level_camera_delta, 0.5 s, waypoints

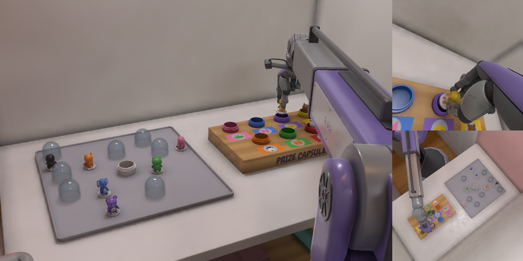R 268 501 1245, 0 100 0, 1 0 100, 14, tips 16 31 122, 24 61 123, 6 58 123, -8 29 69, -17 31 61. Base. Camera 605, 0 43 90, 100 0 0

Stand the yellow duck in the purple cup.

R503527501500500500486t500508498i499495499m501497499r500500498l501500501 B500500500
